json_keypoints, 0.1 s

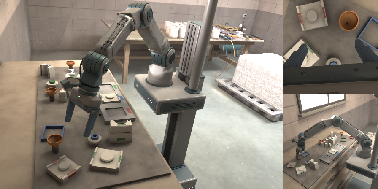R 601 439 127, 30 14 -94, 43 -90 0, 102. Base. Camera 698 1131 614, -38 -81 -45, -92 38 10
{"arm": {"points": [564.4, 421.9, 240.5, 574.8, 494.1, 127.3, 627.1, 383.6, 127.6]}, "base": [0.0, 0.0, 0.000]}

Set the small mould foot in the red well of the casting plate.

{"arm": {"points": [595.4, 470.9, 219.8, 606.4, 548.0, 109.8, 667.2, 441.9, 109.5]}}
